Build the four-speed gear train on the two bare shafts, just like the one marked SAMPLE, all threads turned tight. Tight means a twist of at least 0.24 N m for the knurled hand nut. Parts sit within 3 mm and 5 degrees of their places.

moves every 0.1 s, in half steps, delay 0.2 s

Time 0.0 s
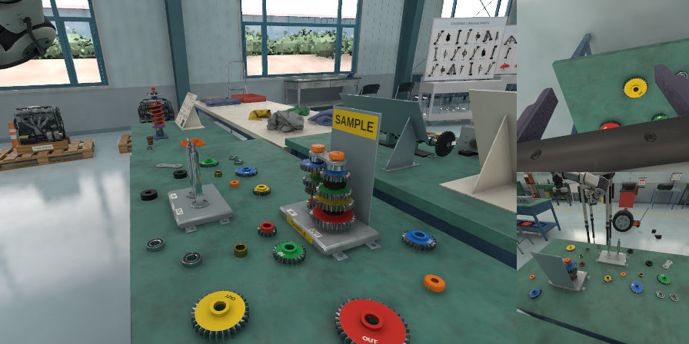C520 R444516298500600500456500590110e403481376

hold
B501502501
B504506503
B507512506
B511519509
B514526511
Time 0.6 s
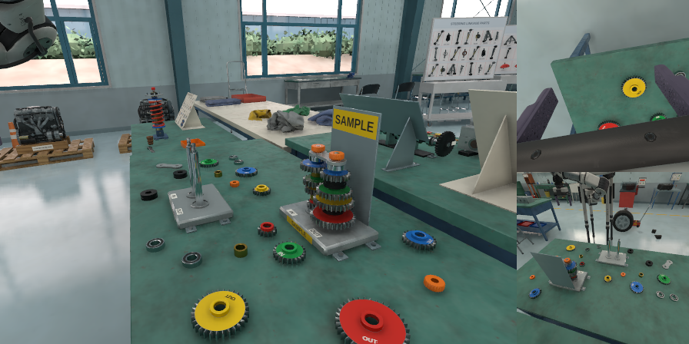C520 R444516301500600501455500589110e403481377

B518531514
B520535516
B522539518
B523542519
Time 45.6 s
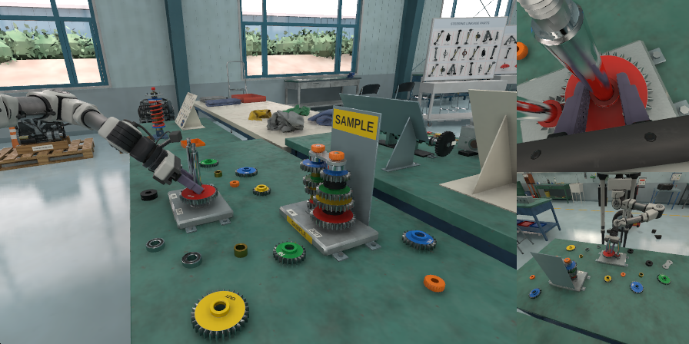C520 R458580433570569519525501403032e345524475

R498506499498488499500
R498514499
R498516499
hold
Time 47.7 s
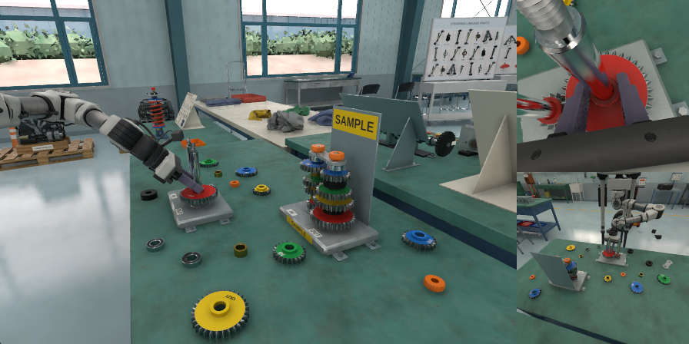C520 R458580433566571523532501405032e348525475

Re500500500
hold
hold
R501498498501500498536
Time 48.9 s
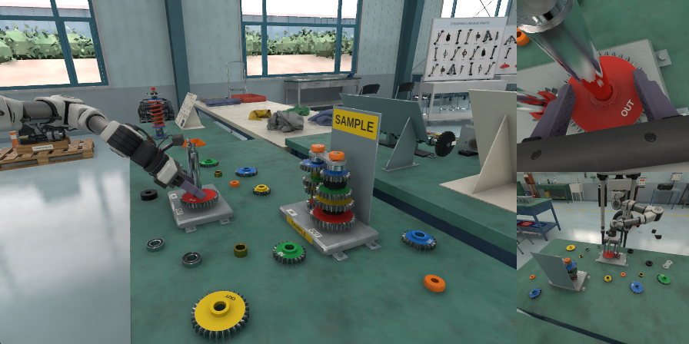C520 R458582433566570526537500407068e350528475

Re493524495
Re484554490
R502500501e484568486
Re487570483
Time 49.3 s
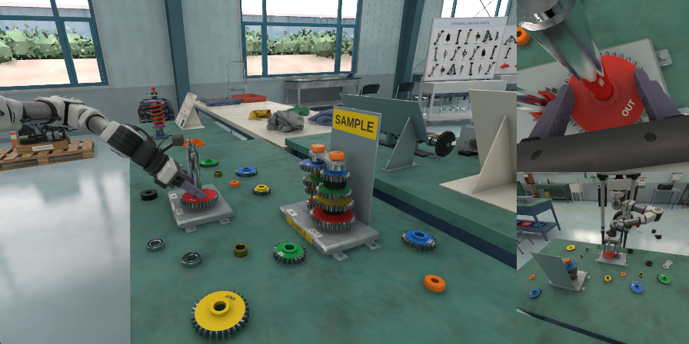C520 R458582433566570526537500407068e349530474

R499498502e486568480
R490496505e475554482
R467492509500504500500e449520488
R445486522500510500500e410496489
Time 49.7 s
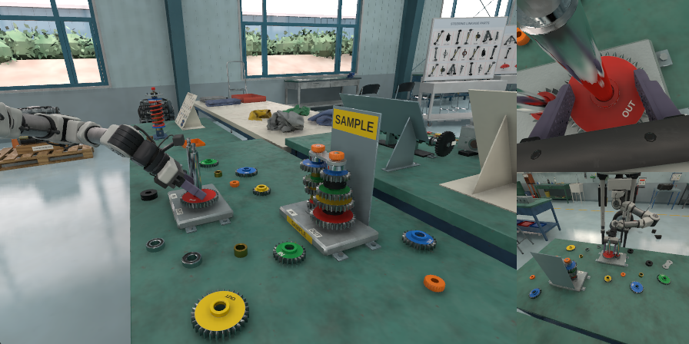C520 R458582433566571526537500407068e346544471

R435484544500522500500e369468484
R438488565500534500500e356434479
R442492588503536499500e370398478
R450494578501534498500e399394478
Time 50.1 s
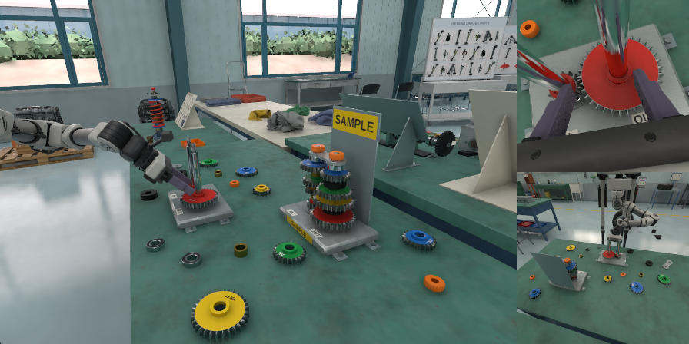C520 R449580436568571519528499404065e330544468

R449492564
R438494548
R417498534
R404502524500502500500
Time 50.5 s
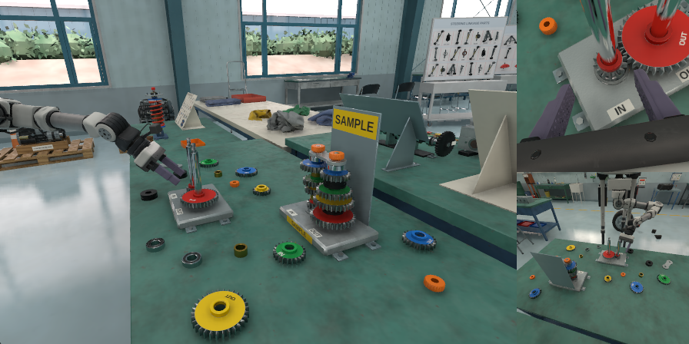C520 R438579453571570506508500400068e307525463

R403512520500508500500e423420438
R419526517500512500500e451424452
R448540513500510500500e475466474
R475542506
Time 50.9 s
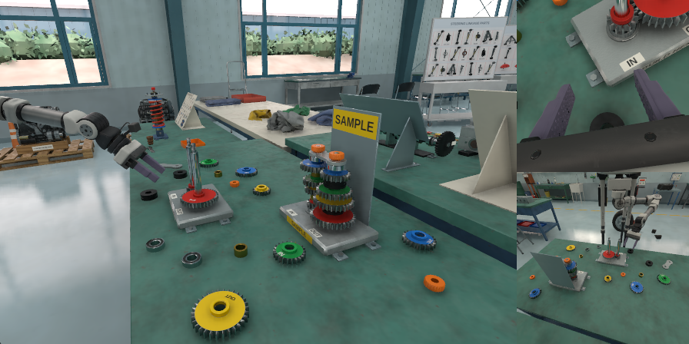C520 R419579458571570504506500400068e290514451

R493526502
hold
R500500500
hold
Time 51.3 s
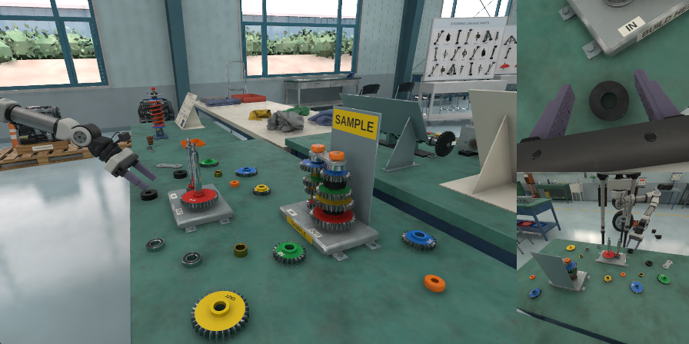C520 R412586460571570501501500400068e287511448

R498506499
R494524498
R492538497
R496544499
R498536499
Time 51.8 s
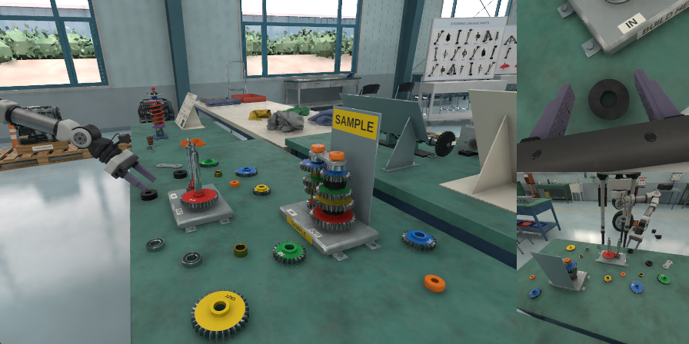C520 R411588460571571501501500400068e287512448

R500520500
hold
hold
R503478497500504500500
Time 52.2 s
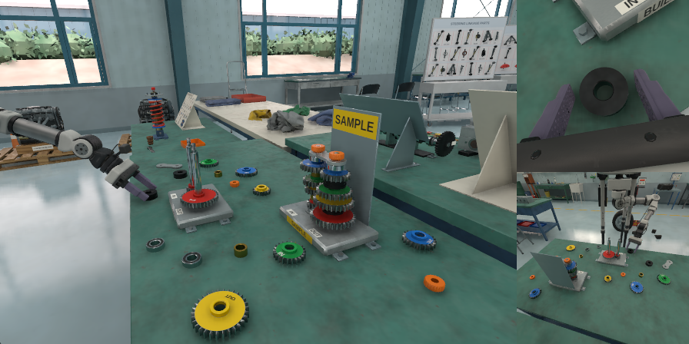C520 R411595460571570501501500400068e287518448

R506456496500506500500
R510436508502514501500e512446507
R514430520502522501500e511468506
R516436525500526500500e508496507
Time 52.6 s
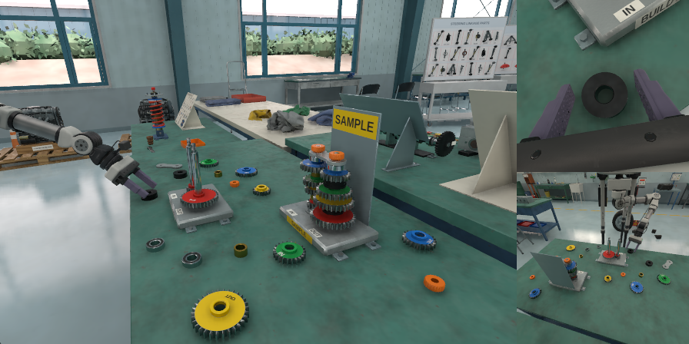C520 R411591459571571499499500400068e287513449

R515450523498526499500e507522509
R507476511498520499500
R499498496500514500500
R488520481501516498500
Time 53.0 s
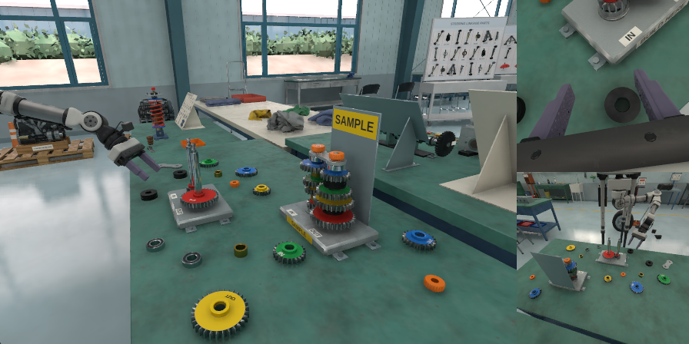C520 R414578464569571488483500402068e289510450

R478532473501524498500
R477540475500522500500
R485540482500516500500
R493526491500508500500
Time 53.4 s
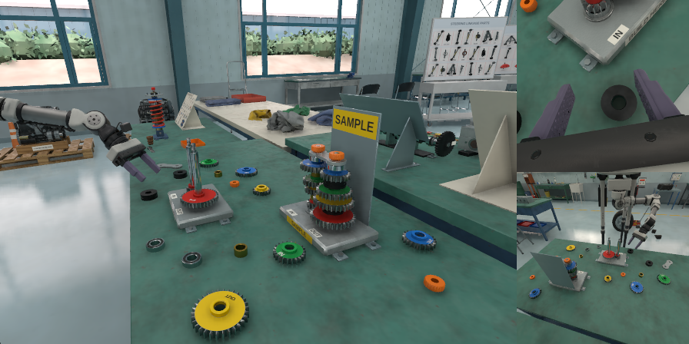C520 R412581461568570479470500405068e288518449

R497512497
hold
R500500500
R500500500
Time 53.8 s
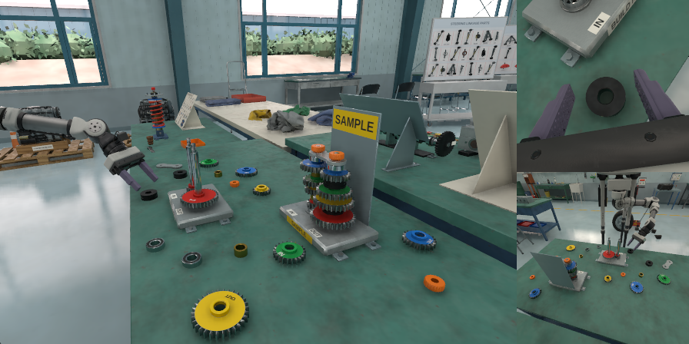C520 R410586458566570474463500407068e287523448

R502516501
R505532504
R505542504
R501540503
